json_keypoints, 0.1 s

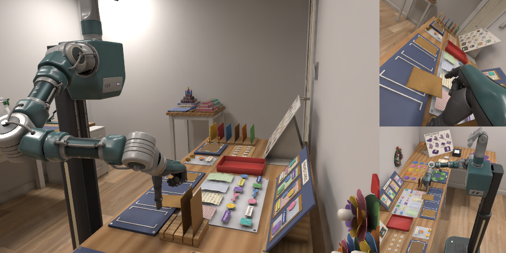R 446 -254 71, 3 20 -98, 15 97 20, 72, tips 15 -12 123, 15 106 123, 7 43 75, -10 40 66, -22 39 60. Base. Camera 740 -919 420, -31 93 -21, 95 31 -4
{"arm": {"points": [442.9, -278.1, 188.3, 439.0, -298.0, 61.5, 453.1, -209.5, 80.2], "thumb": [15.2, -12.1, 122.8], "index": [15.2, 105.6, 123.5], "middle": [6.5, 43.4, 74.5], "ring": [-9.9, 40.3, 65.9], "little": [-21.5, 39.1, 59.7]}, "base": [0.0, 0.0, 0.000]}

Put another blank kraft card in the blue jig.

{"arm": {"points": [451.2, -257.8, 180.0, 443.3, -278.5, 54.9, 453.6, -197.0, 68.5], "thumb": [15.2, -6.1, 124.8], "index": [15.2, 99.6, 125.5], "middle": [6.5, 43.4, 74.6], "ring": [-10.3, 39.5, 65.3], "little": [-20.9, 38.3, 58.8]}, "base": [-0.1, 0.0, 0.000]}
